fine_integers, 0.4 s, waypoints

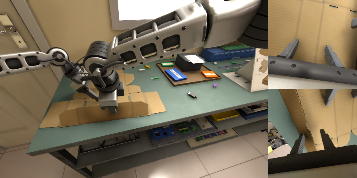R 374 112 829, 21 5 -98, 96 20 22, 44. L 466 206 798, 11 -49 -86, -98 -21 -1, 75. Base. Head 6 41. Camera 123 8 1135, 75 8 -66, 10 -99 0
37427,11192,82876,18871,23261,2595,4436,46586,20621,79819,21437,-17257,5892,7542,0,0,0,1003,7208

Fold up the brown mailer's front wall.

38197,11305,81874,18842,23185,2654,4410,46302,20583,79131,21463,-17318,5766,7621,-7,-6,-4,977,7196
